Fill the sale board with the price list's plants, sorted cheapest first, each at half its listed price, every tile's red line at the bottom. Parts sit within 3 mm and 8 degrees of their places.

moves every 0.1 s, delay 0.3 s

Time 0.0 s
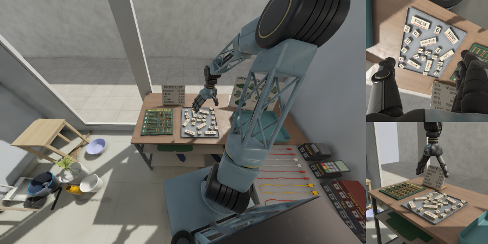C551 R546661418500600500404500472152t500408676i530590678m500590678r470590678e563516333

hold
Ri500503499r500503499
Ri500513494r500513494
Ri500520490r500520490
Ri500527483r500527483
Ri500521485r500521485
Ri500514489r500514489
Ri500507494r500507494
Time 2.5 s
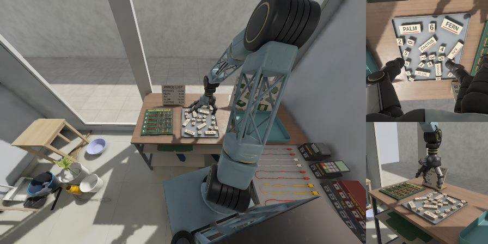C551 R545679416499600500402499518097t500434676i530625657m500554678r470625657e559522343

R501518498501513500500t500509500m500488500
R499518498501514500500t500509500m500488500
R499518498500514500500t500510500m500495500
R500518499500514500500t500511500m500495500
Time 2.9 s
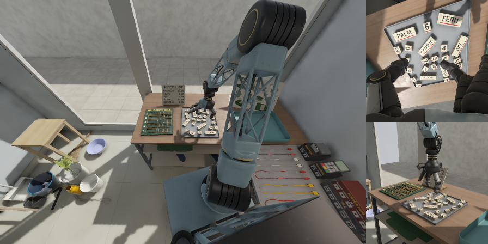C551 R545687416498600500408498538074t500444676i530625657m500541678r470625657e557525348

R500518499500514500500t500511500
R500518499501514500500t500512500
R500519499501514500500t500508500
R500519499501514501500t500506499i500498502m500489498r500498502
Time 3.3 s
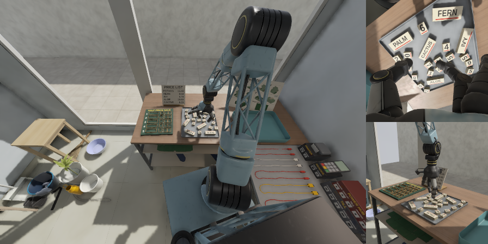C551 R545695415498600501418498558054t500455676i530625657m500532678r470625657e554529354

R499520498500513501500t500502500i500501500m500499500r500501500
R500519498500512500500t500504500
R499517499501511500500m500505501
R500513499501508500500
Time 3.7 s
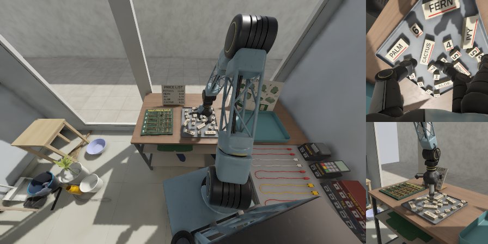C551 R545703415498600502433497574038t500464676i530624657m500526677r470624657e552533359

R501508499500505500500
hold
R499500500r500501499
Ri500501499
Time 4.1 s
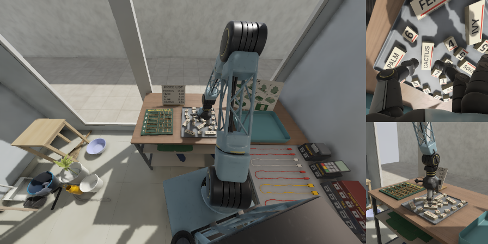C551 R545710414498600503444497583039t500467676i530624658m500530678r470624658e549537363

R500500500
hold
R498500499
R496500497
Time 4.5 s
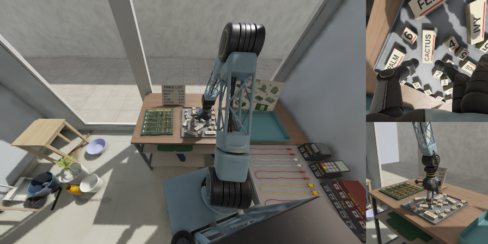C551 R545711414498600502445497583039t500468676i530624658m500530678r470623658e549537363

R491499494
R485499491
R485499492
R489499494
R495500497
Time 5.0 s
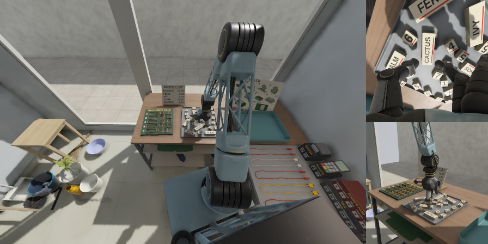C551 R542711413498600503445497583039t500468676i530623658m500530678r470623658e546536362

R498500499
hold
hold
hold
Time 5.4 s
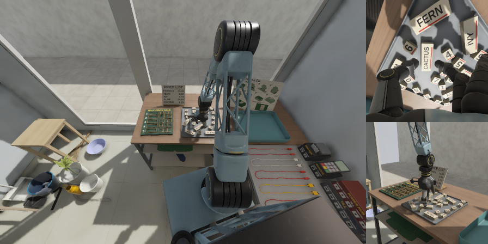C551 R538710411498600503445497583039t500468676i530623658m500530678r470623658e544536362

R500504499
R500508499
R501511500
R501512500t500502500m500498500
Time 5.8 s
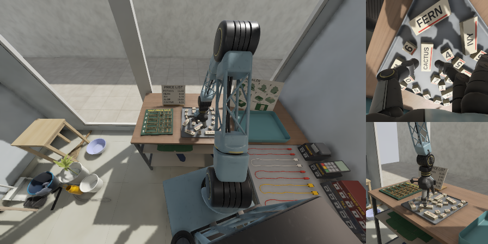C551 R538710411498600503445497583039t500468676i530623658m500530678r470623658e544536362

R500510500t500502499i500501499m500497499r500501499
R499507500t500503499i500498501m500496499r500498502
Rt500501500i500501499m500499500r500501499
Rt500502500i500501499m500497500r500500499
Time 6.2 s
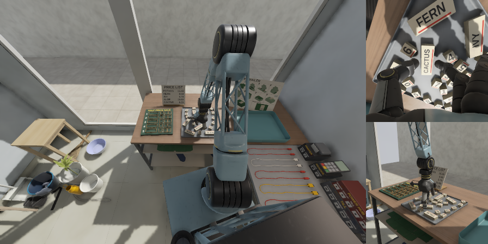C551 R538715410498600502445497583037t500468676i530623658m500529678r470623658e544539365

Rt500500501i500505495m500500501r500503497
Rt500503500m500497500r500503497
Rt500504500m500497500
Rt500501500i500505496m500498500
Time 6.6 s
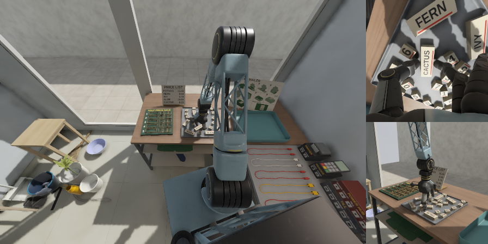C551 R538717410498600502445497583032t500470676i530620661m500526678r470620661e544540366

Rt500502499i500503498m500496499r500502498
Ri500500499r500499500
Rt500503499i500498502m500496499r500499501
Ri500495504
Ri500493505r500501499
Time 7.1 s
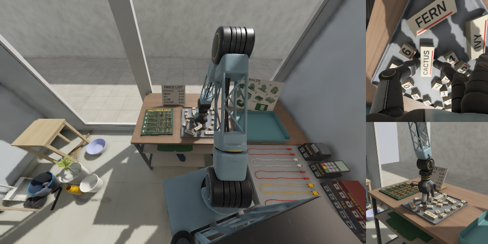C551 R538716410498600503445497583029t500472676i530621660m500524678r470618662e544540366

Ri500496503
R500495500i500496502
R500488500i500498502r500498501
R499481500r500497502
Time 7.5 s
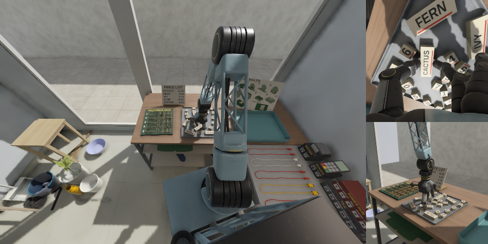C551 R538717410498600503445497583029t500472675i530614665m500524678r470617663e544540366

R495478501500497499500r500496503
R485480504500489499500i500501499m500496499r500497502
R473486507500481500500
R461493511500473500500
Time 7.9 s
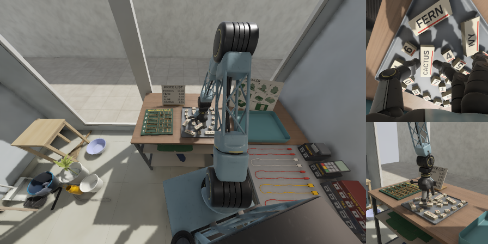C551 R537709411498600503443497582029t500472675i530613667m500524678r470615665e543535361

R452498514500467499500i500499500
R446500515501465499500
R446500515501464500500
R447500514501464501500
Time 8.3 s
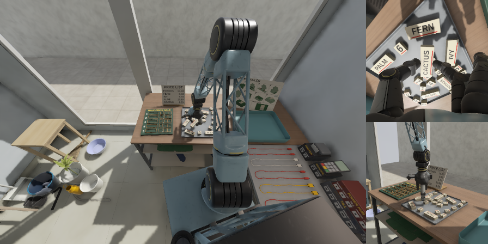C551 R521705415498600502416497554029t500472675i530614666m500524678r470612667e538535361

R448500515501464501500
R447500515501464500500
R447500514500464500500
R446500514500464501500
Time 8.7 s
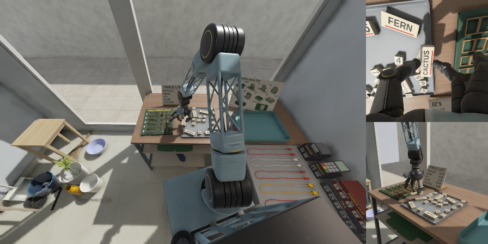C551 R498706422497600502400497502029t500472675i530612666m500524678r470612667e533540366

R447500515501464501500
R448500515501464501500
R447500515501464501500
R447500515501464501500
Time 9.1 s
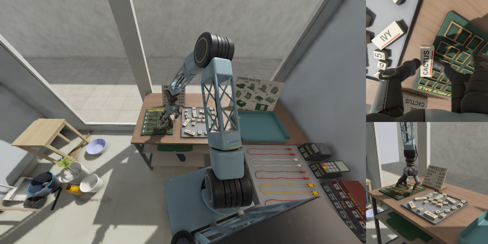C551 R474706428496600500415497448029t500472675i530612666m500524678r470612667e529549373

R447500514501464501500
R447501514500464501500
R450501514500466501500
R457504512501471501500
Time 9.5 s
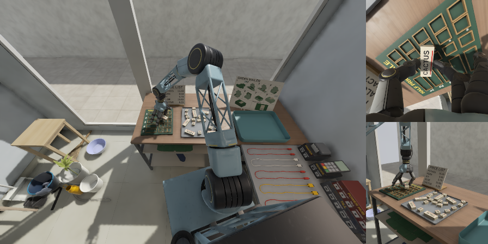C551 R451706435496600498455497411029t500472675i530612666m500524678r470612667e523562381

R467506509501478501500
R481509505501487501500
R493510503501494501500
R499508501
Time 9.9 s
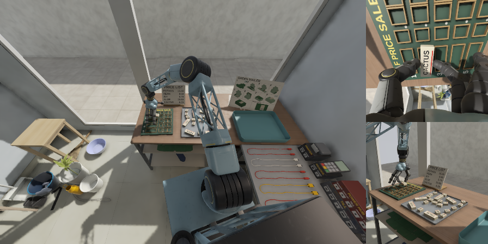C551 R432707440496600496498496400029t500472675i530612666m500524678r470612667e515577386

R500506500
R500503499
hold
hold
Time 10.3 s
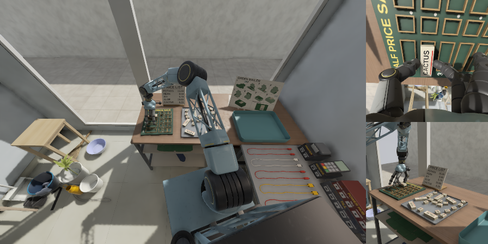C551 R430711441496600496504497400029t500472675i530612666m500524678r470612667e513581387

R500500500
hold
R501501499
R503501499
R502503500
R501504500
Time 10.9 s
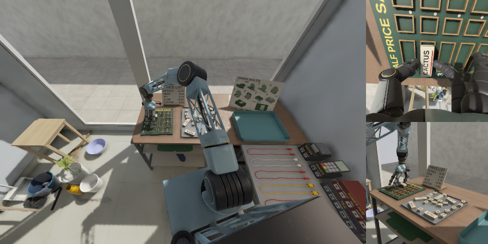C551 R430711441496600497504497400029t500472675i530612666m500524678r470612667e513580387

R501503499
R502501500
R501501500500500497500
R499502500500500495500t500502500m500497499
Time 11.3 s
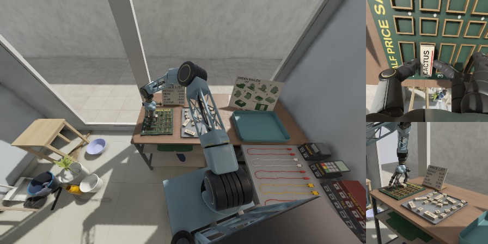C551 R430713440496600497504497400029t500472675i530612666m500524678r470612667e514581387

R498502500500500496500t500501500m500499500
Rt500499500m500501500
hold
Rt500499500m500501500
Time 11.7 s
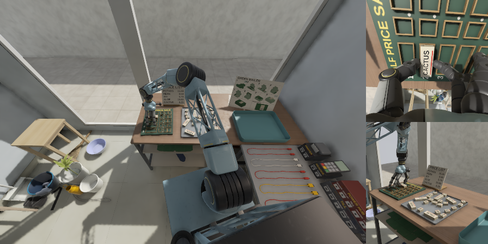C551 R431713440500600496504496400029t500472676i530612666m500524678r470612667e511582387

Rt500498500m500501500
Rt500499500i500503498m500502500r500503498
Ri500508495m500502500r500508494
Ri500509493m500502500r500509493
